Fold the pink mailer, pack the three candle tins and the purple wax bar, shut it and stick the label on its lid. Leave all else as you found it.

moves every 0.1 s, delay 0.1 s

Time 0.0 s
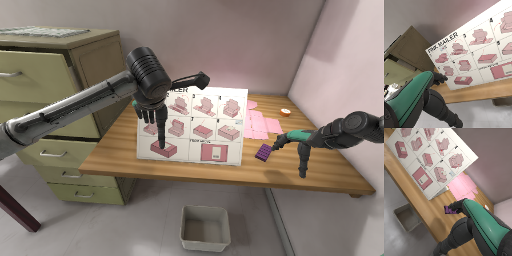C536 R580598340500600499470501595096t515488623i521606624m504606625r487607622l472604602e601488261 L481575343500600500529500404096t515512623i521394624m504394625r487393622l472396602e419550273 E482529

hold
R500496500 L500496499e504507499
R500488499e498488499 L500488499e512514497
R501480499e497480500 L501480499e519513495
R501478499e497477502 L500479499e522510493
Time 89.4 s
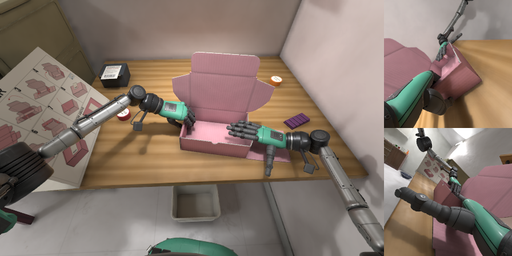C550 R550636333446583515423444530096t622513544i526645596m504654602r482645598l464627580e588597242 L494629353528595514404526513005t515462622i521444624m504442624r487439621l472436610e413578285 E508545

Lm500506497
Lt504474488i500511495
Lt504473487
Ri500499501l498497504 L502501501504498499500t504474488
L502501500513496497500t503479491i500508497m500505498
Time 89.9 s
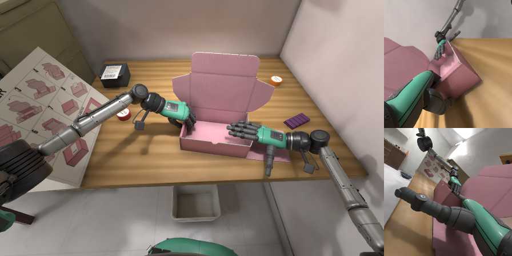C550 R550636334446583515423444530096t622513544i526645596m504654602r482645598l464627580e588597242 L494629353524596515403523513004t515462622i521444624m504442624r488440621l472437610e413578285 E508545

L501500498521495495500t503482493i500506498m500504498r500502500
Rl497497504 L501500498524494495500t502485494i500504498m500503498r500501500
L501501498523494496500t502486495i500503499r500502499
Rl498498502 L502502499521494496500t502487495i500502499r500503499e485503480
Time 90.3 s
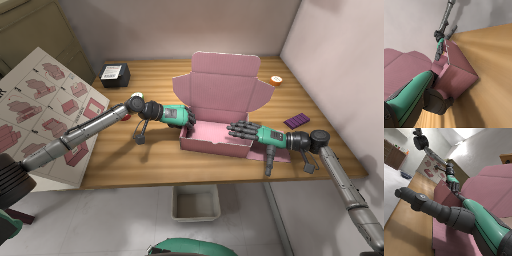C550 R550636334446583515423444530096t622513544i526644597m504654602r482645598l464628579e588597242 L494628353527588540404524513005t515463623i521444624m504441624r488439622l472436610e405580277 E508545

R500510499 L501504499517495497500t502488496i500501500m500503499
R500496499 L501507500512497497500t501488496i499500500m500502499r500502499
R502479497496501499500 L500510500508498498500i500499500l500505499
R505463493497504497500 L499515499505498499500t500487496i500502499m501501500
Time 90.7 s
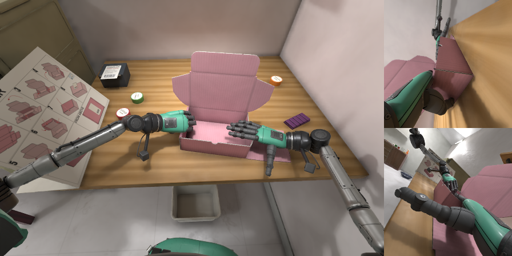C551 R550635333447584513422446532096t622513544i526643598m504654602r482645598l463627580e588597241 L494628353527574561404524513007t516465624i521444624m504442624r488439621l473436610e400581270 E508545

R511456490498508494500l500500501 L500517499504499499500r500501500l499503499
R520458493497514489500e529487475 Lt501488496m500501500
R527461498497518486500
R530463501497519485500 Ll500502500
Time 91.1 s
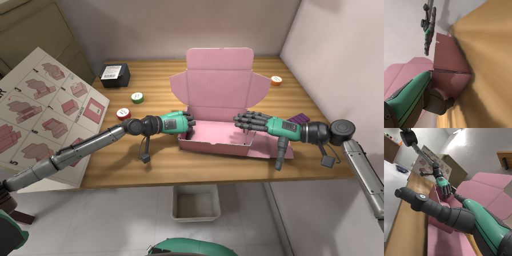C550 R555618330457589516422454543096t622513544i526642599m504654602r482645598l462626581e597594233 L494628353526572564404525511006t515464623i521444623m504442624r488439621l473437609e400581270 E508545

R524470501497515488500
R512485502498508494500
hold
hold
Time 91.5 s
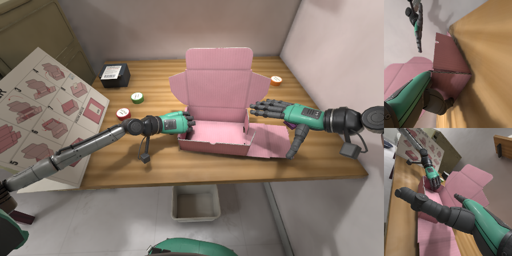C550 R565606329476595520426469560096t622513544i526642599m504654602r482645598l462626582e606587227 L494628353526573564404525511006t515464623i521444623m504441624r488439621l473437610e400581270 E508545

R500501502500500500500
hold
hold
hold
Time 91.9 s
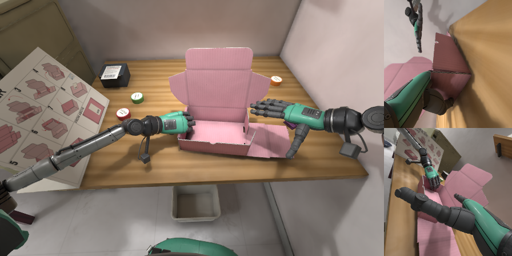C550 R565606329476595521427469560096t622513544i526642599m504654602r482645598l462626582e606587227 L494629353526573564404525511006t515464623i521444623m504441624r488439621l473437610e400581270 E508545

hold
R500502503
R500502504
hold
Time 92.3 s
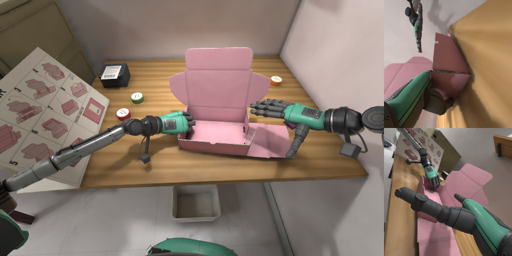C550 R565606329476595521427469560096t622513544i526642599m504654602r482645598l462626582e606587227 L494629353526572564404525511006t515464623i521444623m504441624r488439621l473437610e400581270 E508545

hold
hold
L502517499t501494498i500501500m500501500r500501500l500501500
L502519499t500499500i500501500m500501500r500501500l500501500
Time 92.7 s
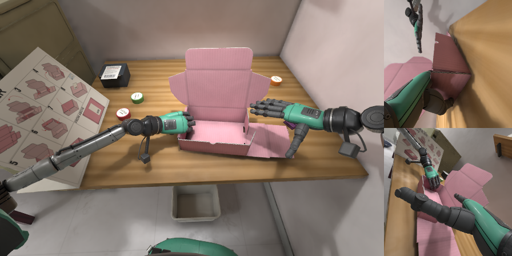C550 R565606330476595521427469560096t622513544i526642599m504654602r482645598l462626582e606587228 L494629353526572564404525511006t515464623i521444623m504441624r488439621l473437610e400581270 E508545

R501502502 L502522499t500501500i500499500m500499500r500499500l500499500
L501524499t500501500i500498500m500498500r500498500l500498500
L500526499t501501500i500497500m500497500r500497500l500497500
L500528499t501501499i500496500m500496500r500496500l500497500
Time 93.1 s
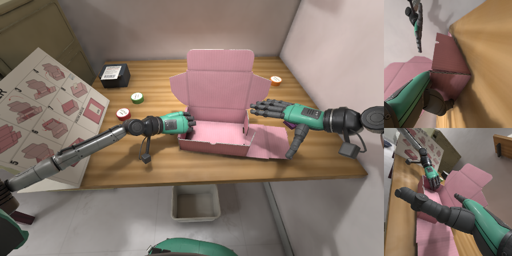C550 R565607330476595521427468560096t622513544i526642599m504654602r482645598l462626582e606588228 L494629354526572564404525512011t514467624i521443624m504440624r488438622l474435610e400582271 E508545

L499503504499500500500t501498499i500501500m500499500r500501500l499500500
L500503503m500501500r500502500l500501500
Lt500499501i500500501r500502500l500501500
Lt500500501m500500501
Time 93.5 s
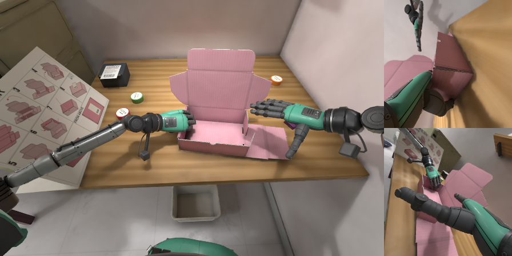C551 R565607329476595520427469560096t622513544i526642599m504654602r482645598l462626582e606587226 L494629353525575561403524510012t515468623i521443624m504439624r488437622l473434610e401580270 E508545

hold
hold
Lt500498500
Rt500499502i500500499m500499500
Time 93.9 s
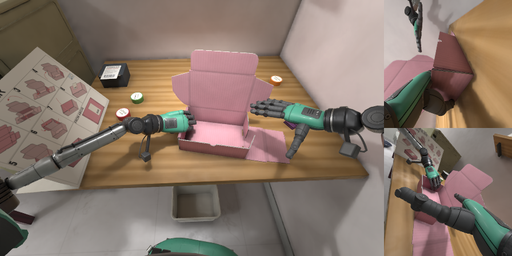C551 R565607329476595521427469560096t622513544i526643599m504654602r482645598l462626582e606587227 L494628354526573563404524511013t515468624i521441625m504438625r488438622l473434610e401581270 E508545

Rt492489523i497494507m500484513r500495505 Lt500497499
Rt471479549i493481516m499441523r502463522l501485514
Rt444476562i491472520m501404498r505416511l507447522 Lt500497499
Rt418485553i493471517m502414463r507406469l514420496 Lt500497499
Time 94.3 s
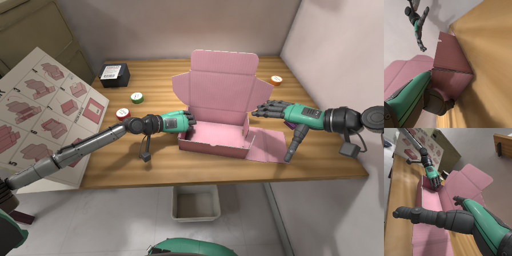C551 R565607329476595521427469560096t613501570i522634607m504630619r483633608l463623586e606587227 L494628354526573564404524511013t515468624i521441625m504438625r488438622l473434610e401581270 E508545

Rt423496530m502454451r506439448l513434465
Rr503482459l517471461
Rm501499490l506496480 Lt500496499
Rt493501500m500500497l501499495
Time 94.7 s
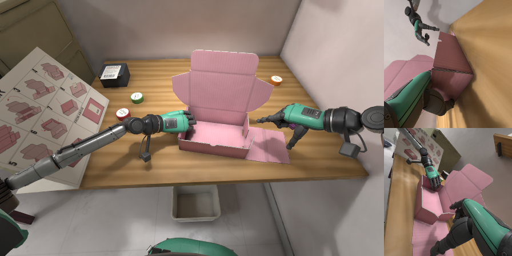C551 R565607329476595521427469560072t519487623i516606624m506544576r490540568l479539565e606587227 L494628354526573564404524511013t515468624i521441625m504438625r488438622l473434610e401581270 E508545

R503503501500502500500t497504501i499496501l500500496 L499498498499502501500t500501499i500495500m500496499r500495500l500496500
R512508505498506499500t498510501i499491501 L499483495494504504500t501509500i500488501m500490500r500490500l500491500
R520513507497509498500t500514501i500489501 L499468493488504507500t501518500i500483501m500485500r500486500l500488500
R523515508497510497500t500513498i500487496l500500499 L498462493482503508500t500521501i500481501m500483501r500485500l499485499
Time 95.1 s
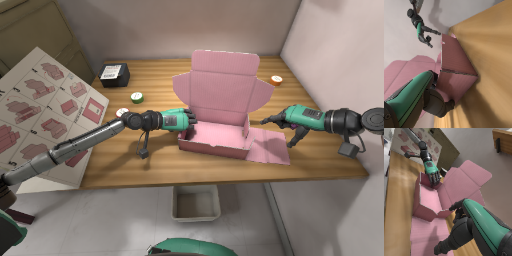C551 R568609330478596520430470565061t515495624i515598625m506544574r490540567l479539560e606587226 L494624352525577558403521513025t515472624i521433625m504432625r487430622l473428610e400579271 E508545

R523516508498510497500t500511493i500487490 L498464493479501508500i500486500m500487500r500487500l500490499
R523515508498511497500t500511486i501487483 L499467494478499508500l500494500
R523515509497511497500t500510485i501489487 L507473493477495508500l500497500
R522516508497510497500t501509489i501497493 L526484488476488507500l499498500
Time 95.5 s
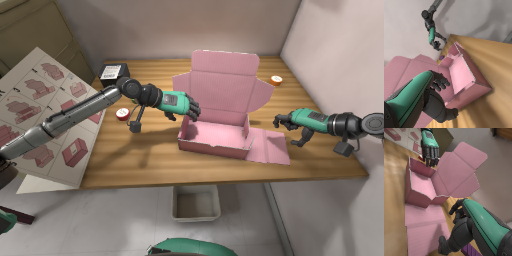C551 R578615334485597519440476576035t516512614i516579611m506544574r490540567l479539560e606587226 L493610348515593532401513508059t515490624i521416626m504416625r487416622l473415609e401572280 E508545

R521518508498509498500i500497498 L540498484478482506500
R518521506498508498500 L540515485482482505500
R513524504499506498500i501496500r500500499 L529530489487486504500
R507526502500504499500t500499500i500499500 L515543495493493502500
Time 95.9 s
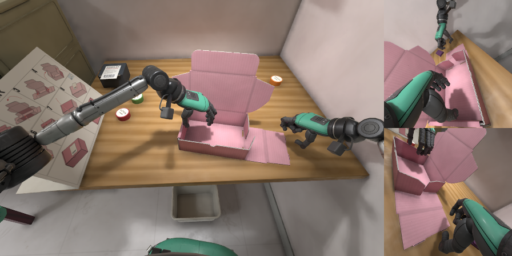C551 R587624337490598517449480584026t516519606i516575607m506544574r490540567l479539560e606587226 L507612341502600505401503483060t515491624i521416625m504416625r487415622l472413609e412572289 E508545

R502527501t500501500 L504547499
R500525500 L499538500
R500519500t500501500 L500526501e502505496
R500510499 L500520501
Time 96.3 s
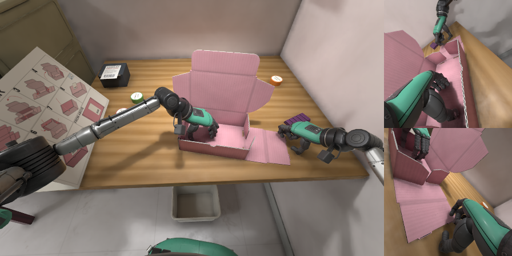C551 R588634337491598518451480585024t516520606i516574607m506544574r490540566l479539560e603590226 L509629341501600501402501480060t515491624i521416625m504416625r487415622l472413609e418578287 E508545

R500508499t500499501 L500517501
L499518500
hold
Rt501497501 L497518500t501496500
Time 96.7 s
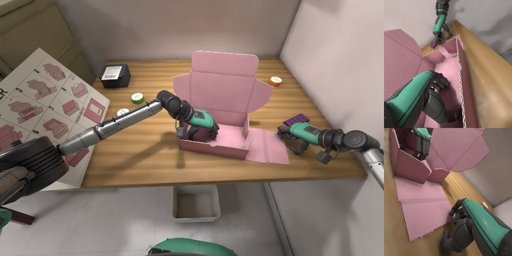C550 R588635338491598518451480585022t516522605i516574607m506544574r490540566l479539560e603590228 L510631342501600502402501480062t515493624i521416625m504416625r487415622l472413609e419579289 E508545

Rt501496502 Lt501496501
R499506500 Lt501495501
R497504497499501501500t501495502
R493502496499502501500 Lt501494501m500499501
R489503499
